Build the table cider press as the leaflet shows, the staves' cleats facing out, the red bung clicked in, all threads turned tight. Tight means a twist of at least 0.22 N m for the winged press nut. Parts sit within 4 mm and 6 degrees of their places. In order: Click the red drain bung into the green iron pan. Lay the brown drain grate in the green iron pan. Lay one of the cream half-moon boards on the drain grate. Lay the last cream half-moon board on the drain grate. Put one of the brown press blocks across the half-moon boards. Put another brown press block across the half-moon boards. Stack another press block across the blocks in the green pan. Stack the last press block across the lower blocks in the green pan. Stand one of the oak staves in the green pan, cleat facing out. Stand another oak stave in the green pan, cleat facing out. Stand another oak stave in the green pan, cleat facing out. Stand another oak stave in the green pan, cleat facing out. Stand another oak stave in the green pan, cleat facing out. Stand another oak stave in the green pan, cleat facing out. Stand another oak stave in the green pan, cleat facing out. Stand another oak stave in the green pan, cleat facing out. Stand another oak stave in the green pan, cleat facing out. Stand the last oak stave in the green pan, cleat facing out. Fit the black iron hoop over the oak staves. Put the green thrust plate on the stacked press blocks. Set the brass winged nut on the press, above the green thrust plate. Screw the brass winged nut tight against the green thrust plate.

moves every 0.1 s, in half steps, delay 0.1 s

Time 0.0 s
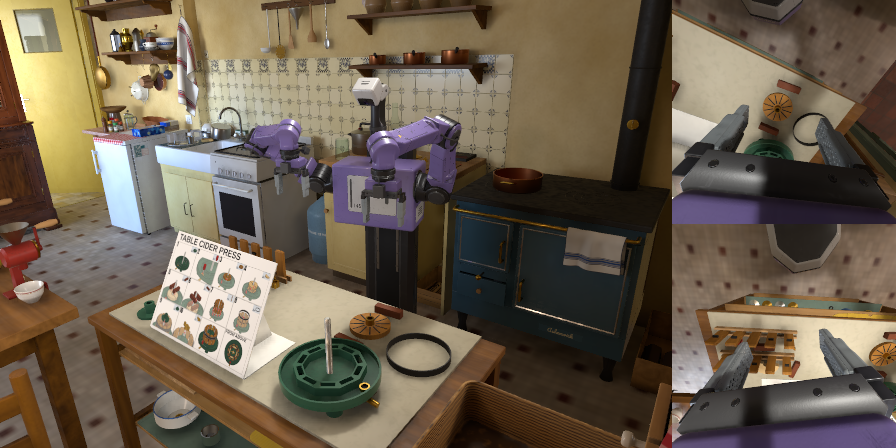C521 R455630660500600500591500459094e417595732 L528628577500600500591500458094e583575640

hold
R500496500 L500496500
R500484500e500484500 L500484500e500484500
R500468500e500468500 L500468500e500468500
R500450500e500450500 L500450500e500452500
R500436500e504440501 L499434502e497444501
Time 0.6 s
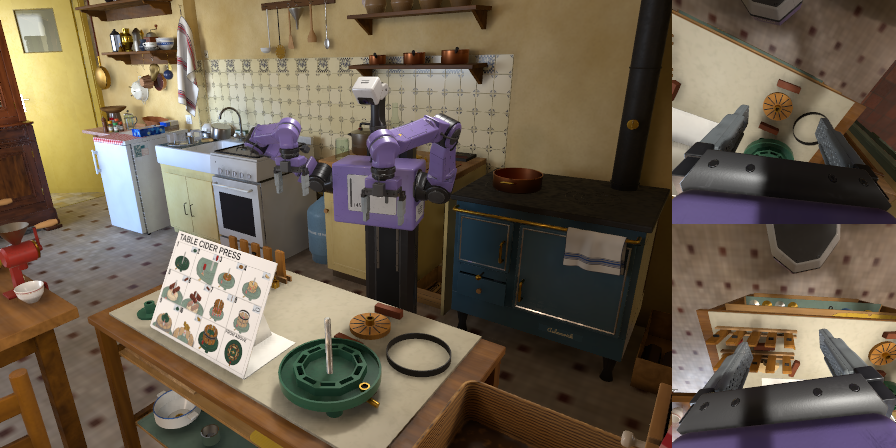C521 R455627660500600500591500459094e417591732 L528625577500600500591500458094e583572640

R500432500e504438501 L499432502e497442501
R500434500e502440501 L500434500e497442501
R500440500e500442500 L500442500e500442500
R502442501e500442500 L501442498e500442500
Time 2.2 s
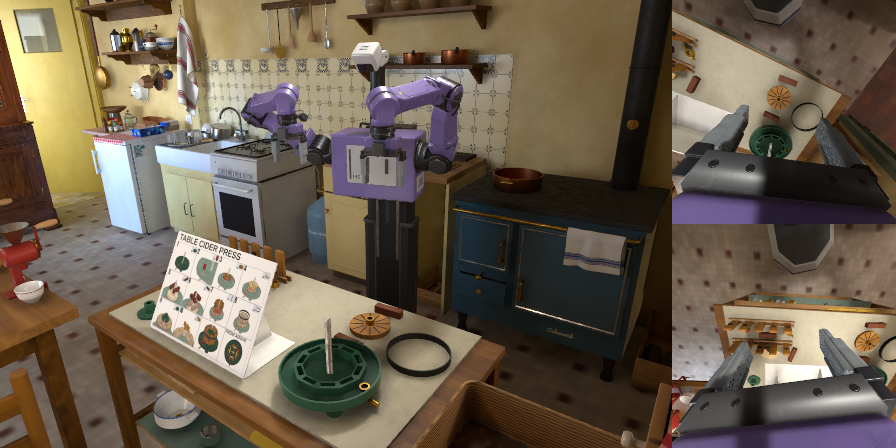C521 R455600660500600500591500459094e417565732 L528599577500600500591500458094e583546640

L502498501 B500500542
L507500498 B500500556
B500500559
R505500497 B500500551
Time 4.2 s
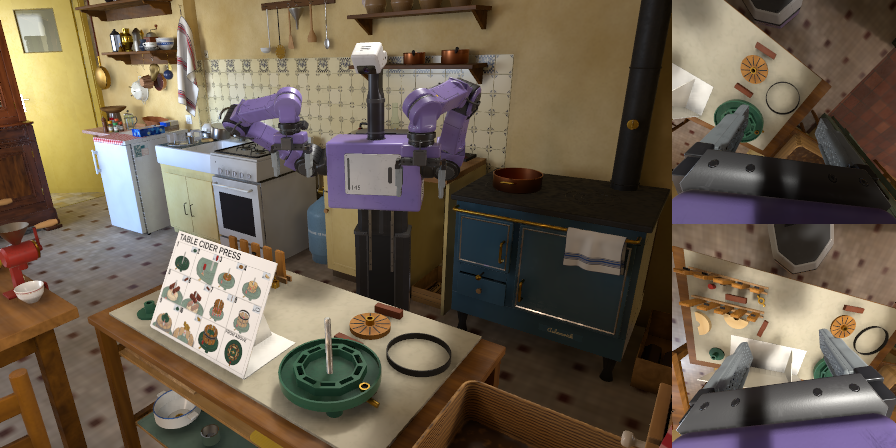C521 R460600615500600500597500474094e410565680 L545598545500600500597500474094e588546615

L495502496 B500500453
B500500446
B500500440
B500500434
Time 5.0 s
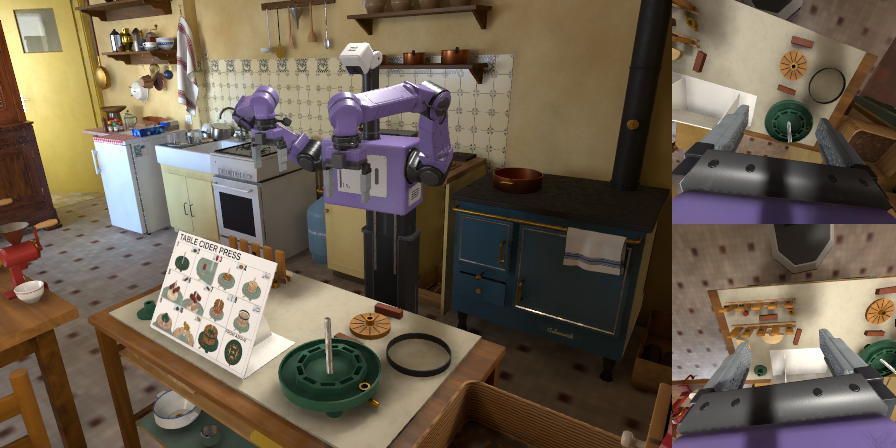C521 R438600644500600500582500443094e414565725 L494599549500600500582500442094e557546600

B500500414
L499500502 B500500412
B500500412
B500500413
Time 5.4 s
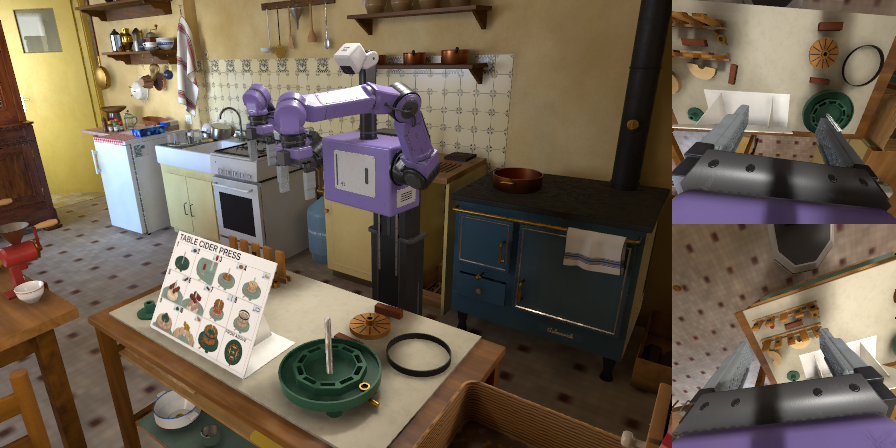C521 R430600666500600500568500427094e423565747 L465599561500600500568500426094e540546598

B500500414
B500500416
B500500419
B500500424
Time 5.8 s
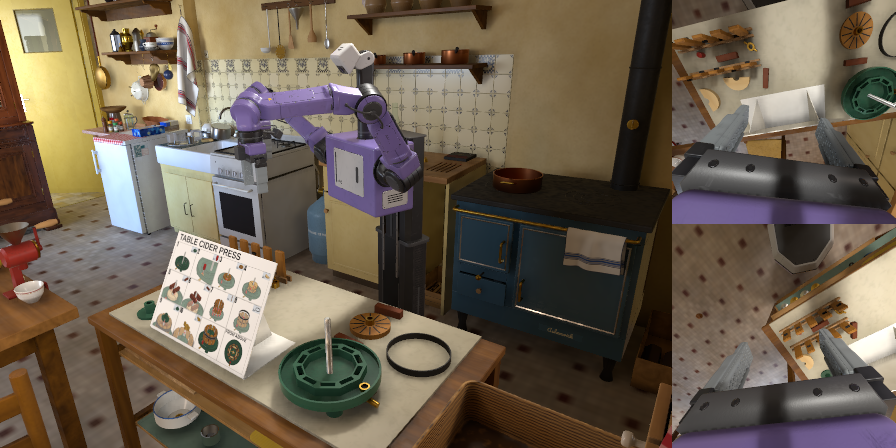C521 R427600695500600500545500411094e445565777 L432599585500600500545500411094e512546600

B500500428
B500500434
B500500440
L503498499 B500500447
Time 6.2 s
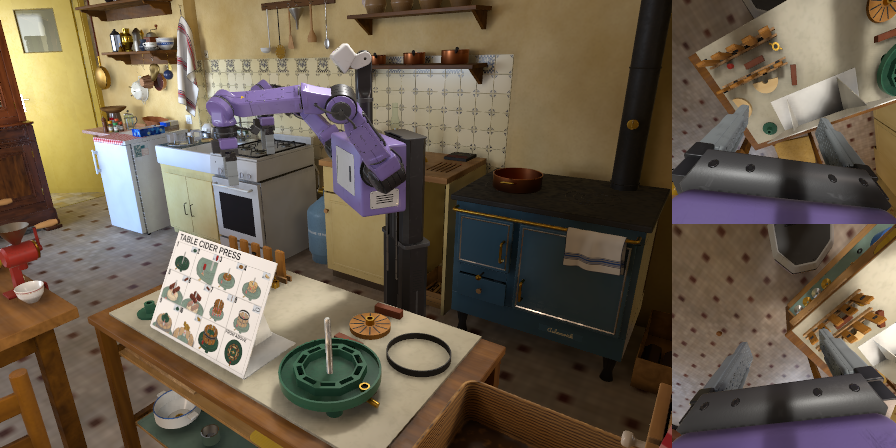C521 R431600716500600500527500404094e464565793 L413599607500600500526500403094e495546606

B500500454
L501500496 B500500461
L501500496 B500500470
B500500478
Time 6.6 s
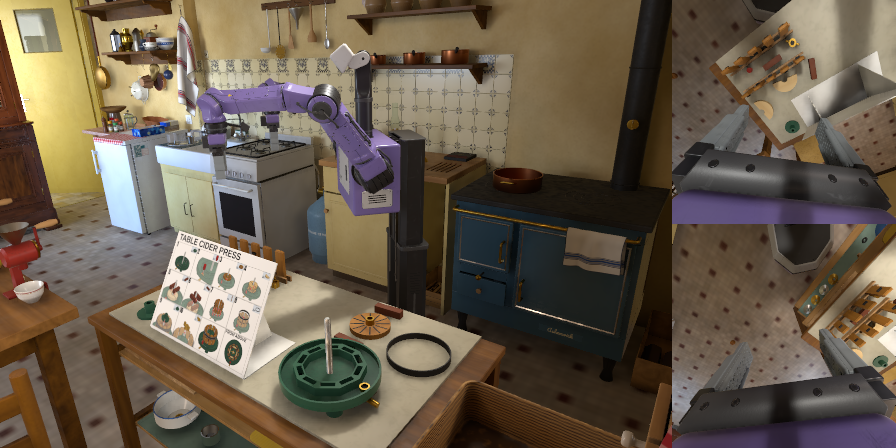C521 R434600728500600500515500401094e474565799 L404599622500600500515500401094e487546610

R499500496 L501500496 B500500487
L501500496
L501500496
hold
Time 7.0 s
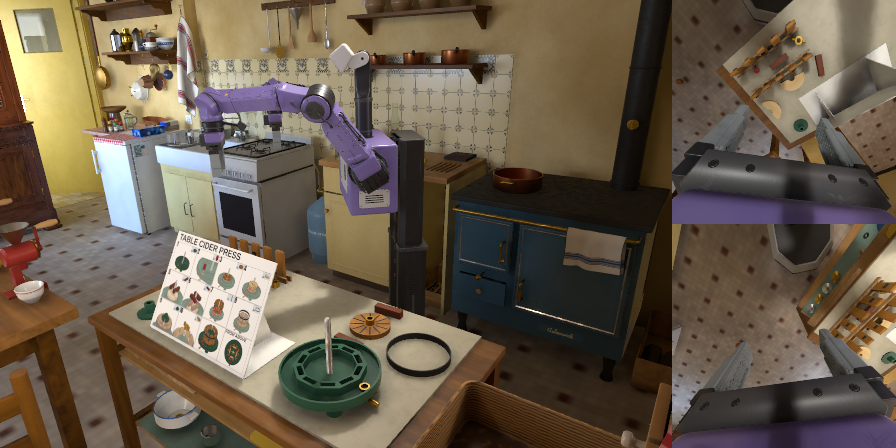C521 R436600732500600500511500401094e479565801 L401599627500600500510500401094e484546612

hold
hold
L499530510500492500500
L498562520500484500500
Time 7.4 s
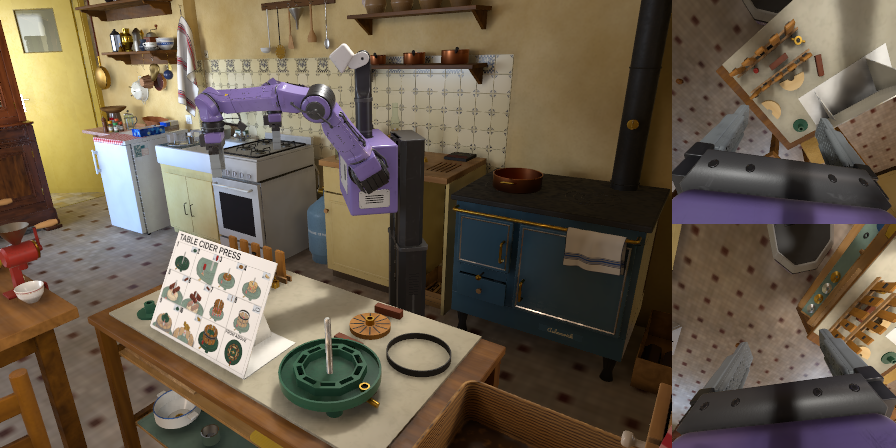C521 R436600732500600500511500401094e478565801 L401599627500600500510500401094e484546612

L494600532500472500500
L491624541500466500460
L491638548500462500460
L493644548500460500467
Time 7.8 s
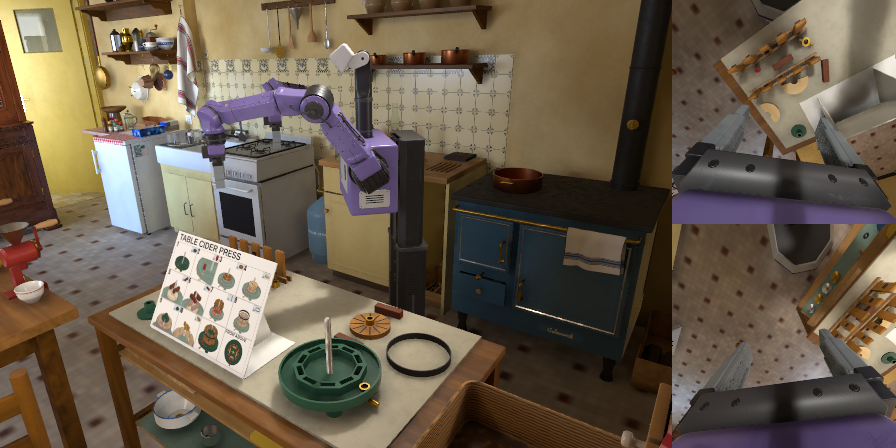C521 R436600731500600500511500401094e478565801 L401611631500600500522500402079e482546614

L493646548500460500500
L493646548499460502500e454534540
L493646548499460502500
L493646550499460502500
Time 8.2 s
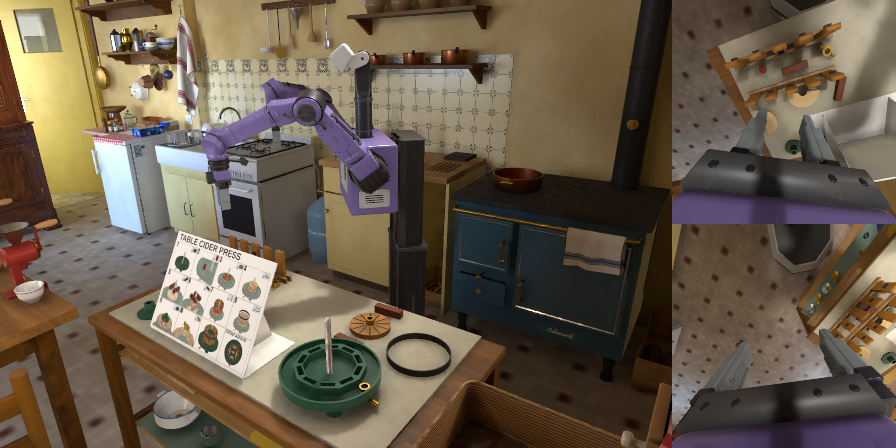C521 R436600732500600500511500401094e478565801 L399637639500600500545500411046e474552622

L493646550500460500500
L493646550500460500500
L491646550501460503500
L493642548501462503500
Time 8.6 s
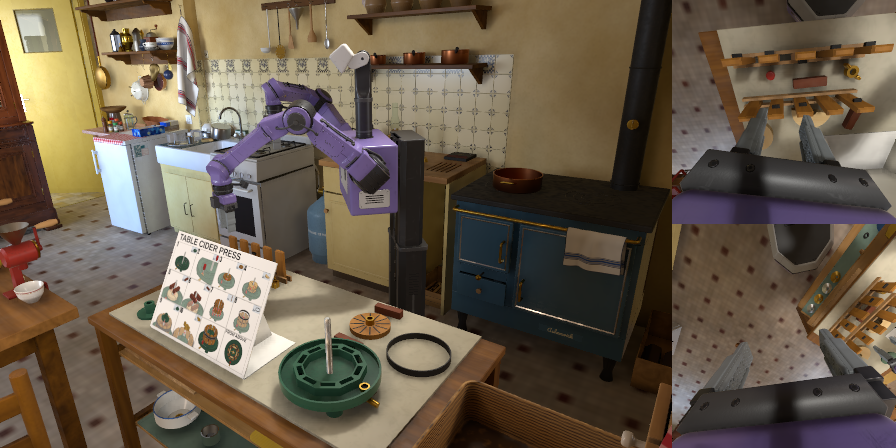C521 R436600732500600500511500401094e479565801 L398660647501600499564499423046e465562631

L493626542501466503500
L495604536500472500500
L495568524499480502500
L498536514
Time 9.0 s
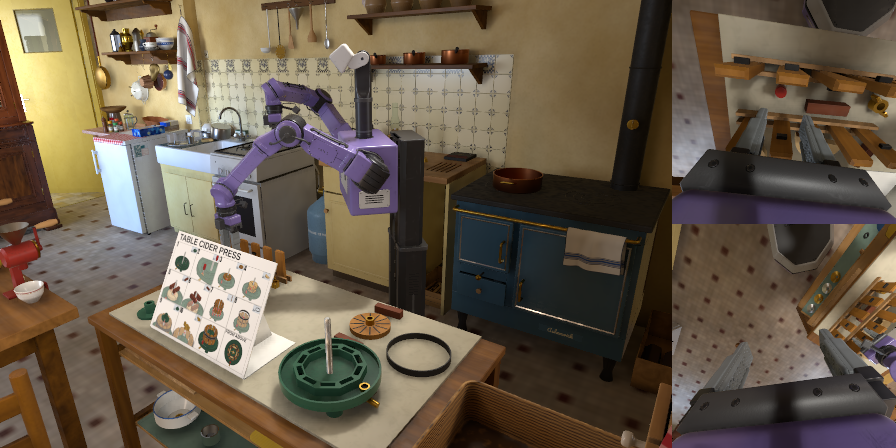C521 R436600732500600500511500401094e479565801 L397680654501600500577499436046e459572638

hold
hold
hold
hold
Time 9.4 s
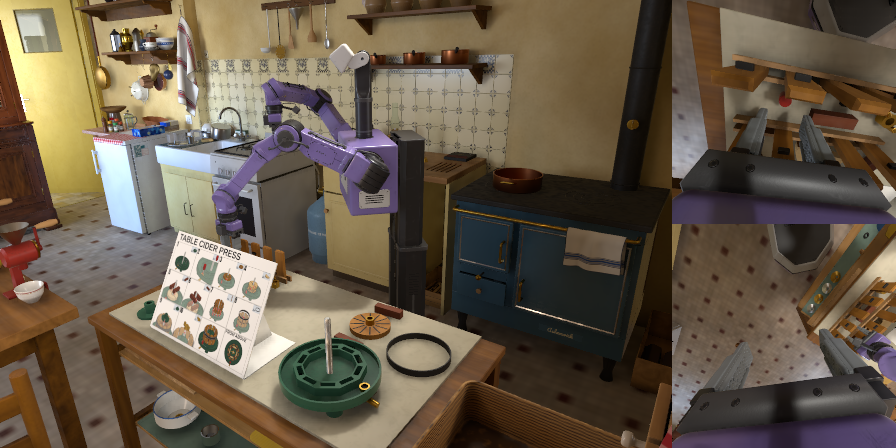C521 R436600732500600500511500401094e479565801 L397682655500600499579500438046e459573639

L505522506
L508544509
L510562509
L505564506
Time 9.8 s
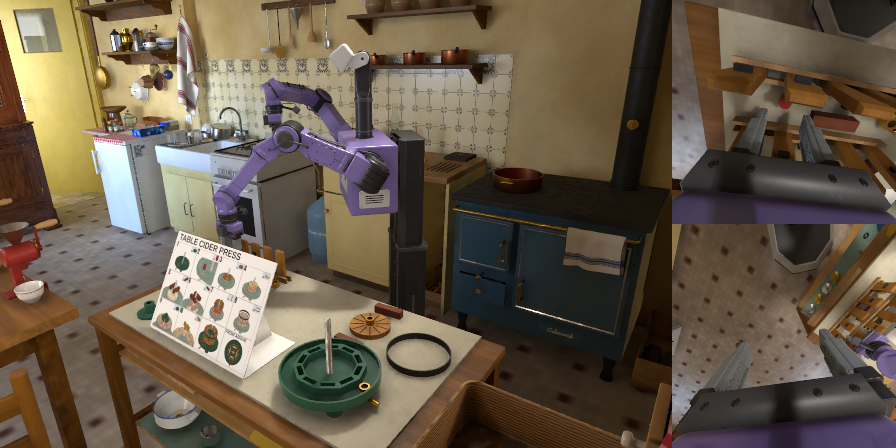C521 R436600732500600500511500401094e479565801 L397686656500600499579500438046e457576640

L503548503
L499528502502500501500
hold
hold
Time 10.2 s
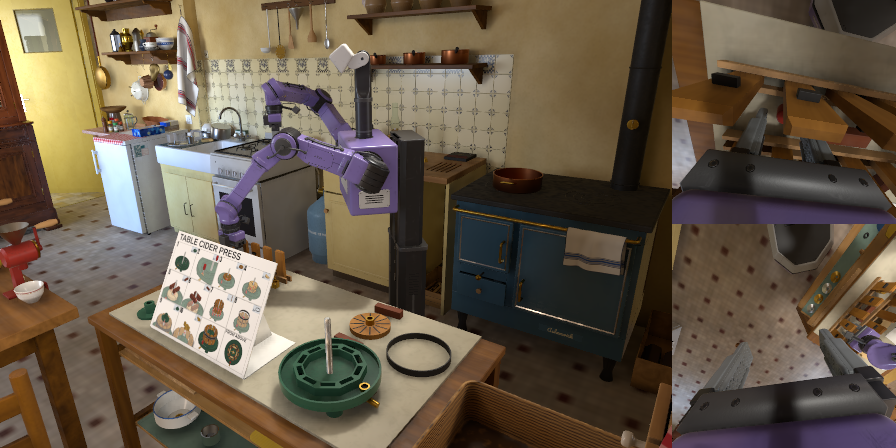C521 R436600732500600500511500401094e479565801 L398693656500600500578500438046e456580640

hold
L500500500500500500460
L500500500500500500460
L501500498500500500460
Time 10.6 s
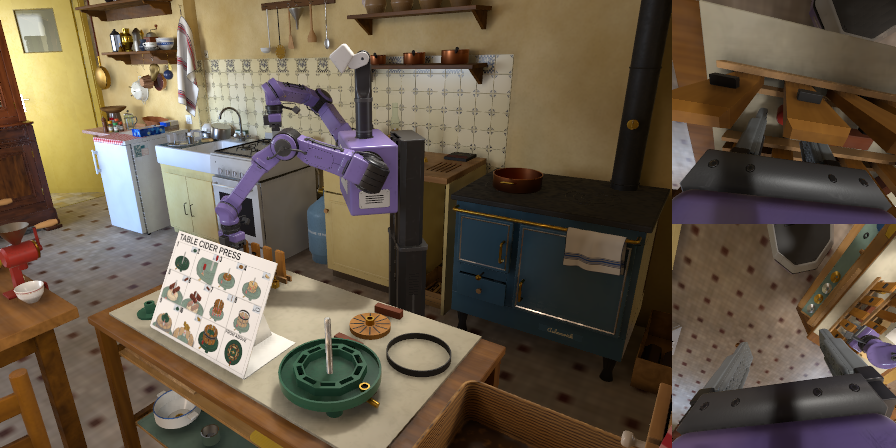C521 R436600732500600500511500401094e478565801 L398694656500600500578500438025e456580640

hold
hold
hold
Le497502491
L502500501e493504469
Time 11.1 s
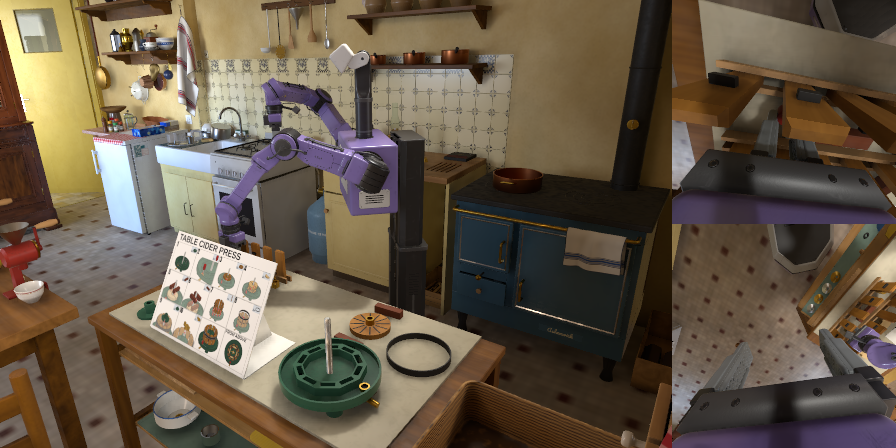C521 R436600732500600500511500401094e478565801 L398694656500600500578500438020e456580640

Le488510446
Le487514429
L500500500501500498500e485526420
Le487534414
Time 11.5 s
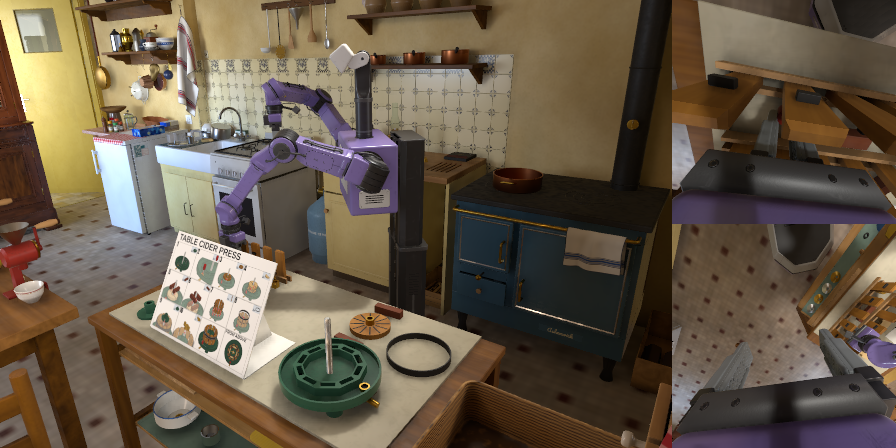C521 R436600732500600500511500401094e478565801 L398694656500600500578500438020e454582630

Le489542413
Le493548414
Le496556417
Le499566422
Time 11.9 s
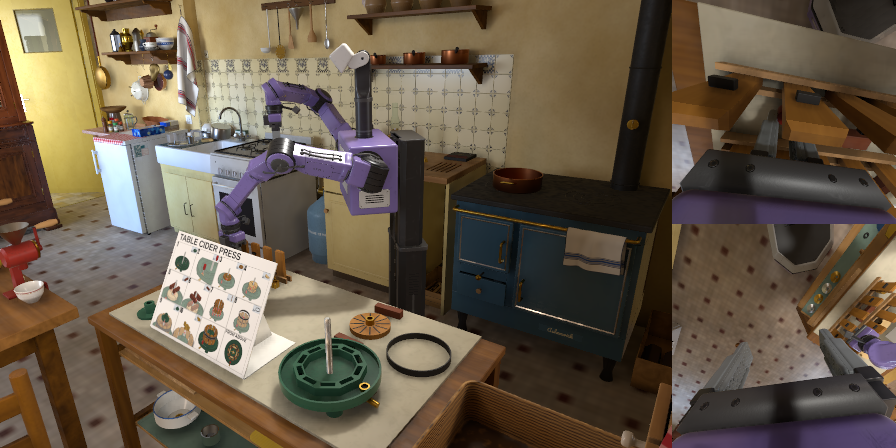C521 R436600732500600500511500401094e478565801 L398694656501600500578499438020e453587620

Le504572426
Le507584431
Le509588438
Le514594448
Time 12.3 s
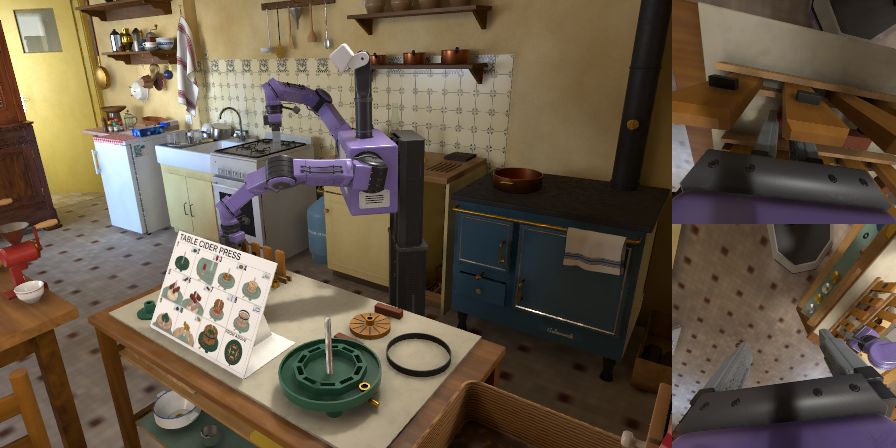C521 R436600732500600500511500401094e479565801 L398694656501600500578500438020e453598608

L499500497499500502500e514588460
Le512562474
L499500497
hold
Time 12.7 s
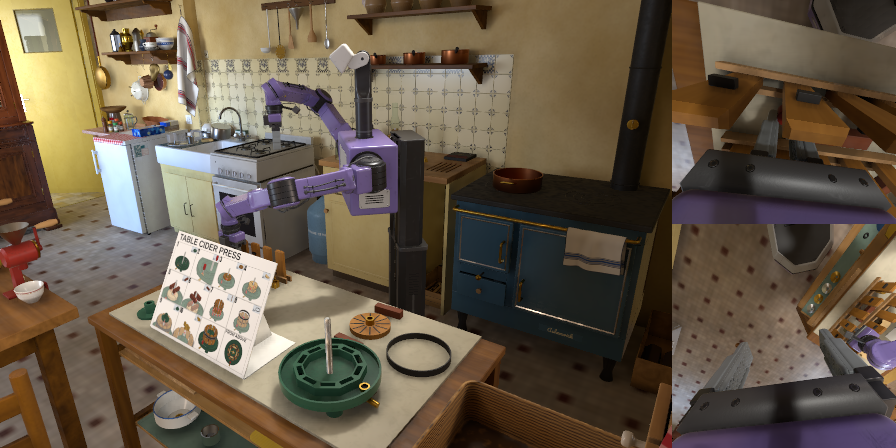C521 R436600731500600500511500401094e479565801 L398694656500600500578500438020e455611601

hold
hold
L503494499
L507464492
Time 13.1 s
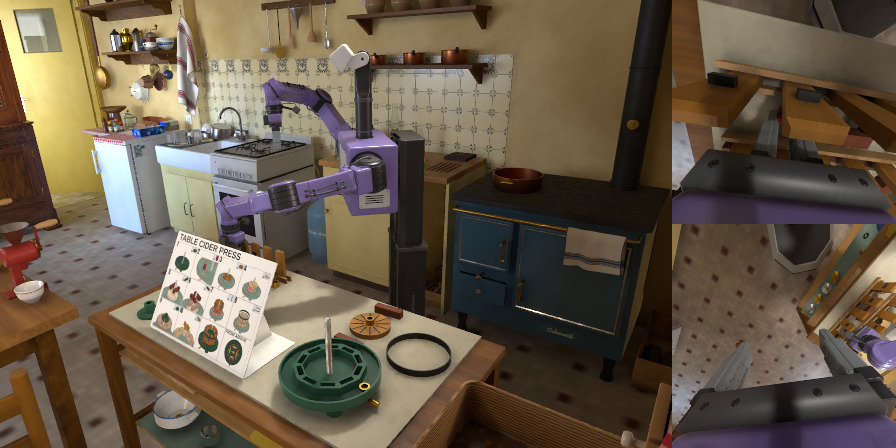C521 R436600732500600500511500401094e479565801 L398694656500600500578500438020e455613601

L513428479e510460468
L527400454e526446437
L543388430e543440417
L556388407e560438401
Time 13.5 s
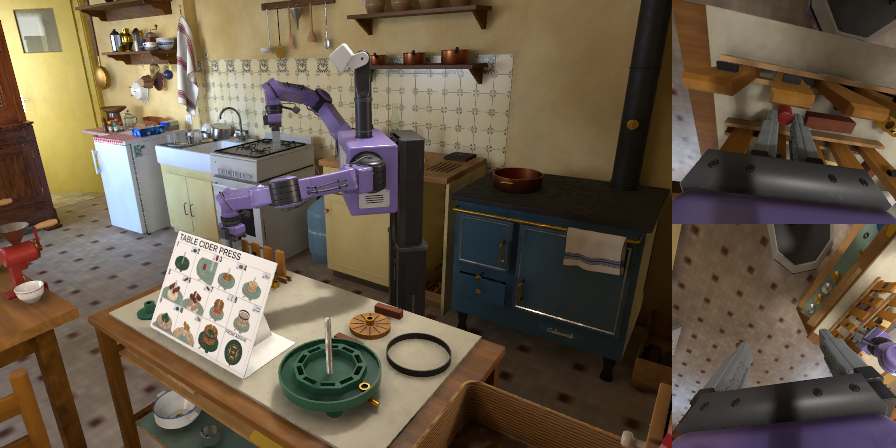C521 R436600732500600500511500401094e478565801 L401681650499600500578501438020e459605592

L564390394e574442397
L571398388e589450396
L574408383e598462401
L579428374e609478404
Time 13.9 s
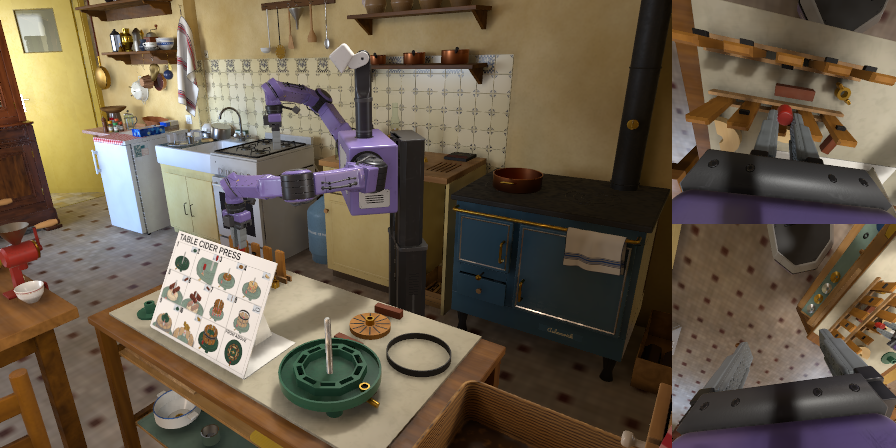C521 R436600731500600500511500401094e478565801 L411664633499600500578501438020e472597576

L583446367e618492411
L587466362e629506417
L588476358e636518425
L588482358
